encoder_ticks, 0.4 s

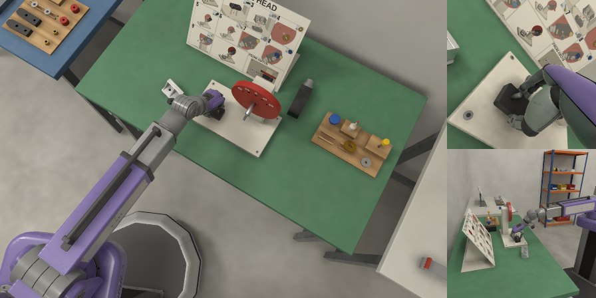R joints 26 83 103 -11 -47 0, 658 -325 38, -9 -17 -98, 91 -42 -1, 38, tips 15 18 122, 24 71 123, 5 71 122, -8 28 65, -17 31 56. Torso joints 669. Base. Camera 181 -433 1201, 27 4 -96, 12 -99 -1
2348,2994,103,1922,1519,2047,38,15,18,122,24,71,123,5,71,122,-8,28,65,-17,31,56,669,0,0,2048

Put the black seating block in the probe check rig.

2348,2995,102,1922,1518,2046,40,15,17,122,24,72,123,6,72,122,-8,28,64,-18,31,56,669,0,0,2048
